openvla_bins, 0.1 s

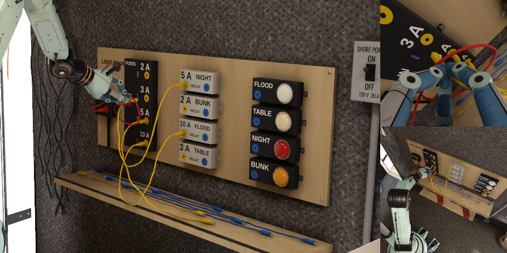R -207 -91 1988, 67 39 63, -25 92 -30, 0, tips 0 -2 147, 5 5 148, -5 5 149. Base. Camera 583, 2 -98 -18

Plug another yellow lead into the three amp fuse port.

132 127 132 130 137 128 129 128 128 128 128 128 128 128 128 128 128 128 128
